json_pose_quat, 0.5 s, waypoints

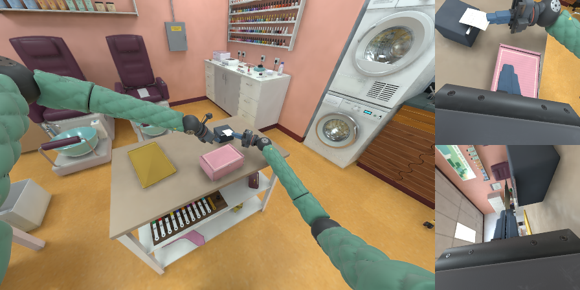R 944 -137 98, 54 84 0, 0 0 -100, 0. L 791 -25 170, 37 -60 -71, -85 -53 0, 0. Base. Head -2 39. Camera 151 -3 656, 77 -3 -63, -3 -100 0
{"right": {"position": [0.944, -0.137, 0.098], "rotation": [0.679, -0.679, 0.198, -0.196], "gripper": 0.000}, "left": {"position": [0.791, -0.025, 0.170], "rotation": [0.187, 0.808, -0.449, 0.333], "gripper": 0.000}, "base": [0.000, 0.000, 0.000], "head": [-0.033, 0.674]}

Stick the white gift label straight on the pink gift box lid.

{"right": {"position": [0.788, -0.135, 0.126], "rotation": [0.656, -0.721, 0.191, -0.118], "gripper": 0.002}, "left": {"position": [0.791, -0.026, 0.169], "gripper": 0.002}, "head": [-0.032, 0.673]}
